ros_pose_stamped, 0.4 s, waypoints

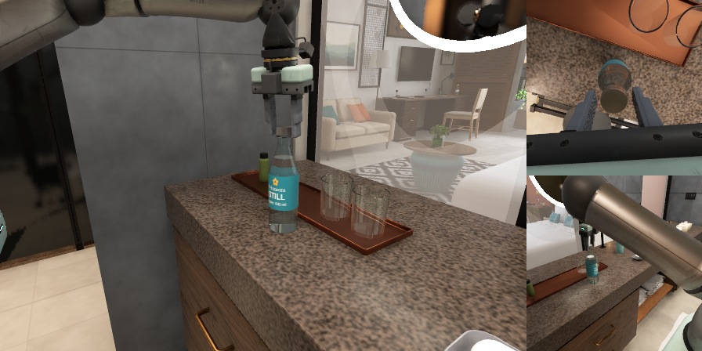R 642 -47 220, 11 5 -99, 39 -92 0, 45. Camera 286 -545 318, 50 81 -30, 85 -53 -1
pose: {position: {x: 0.6421, y: -0.0468, z: 0.2201}, orientation: {x: -0.978, y: -0.198, z: -0.059, w: 0.012}}
gripper: {position: 0.0452}

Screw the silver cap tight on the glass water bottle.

pose: {position: {x: 0.6418, y: -0.0470, z: 0.2209}, orientation: {x: -0.973, y: -0.198, z: -0.119, w: 0.022}}
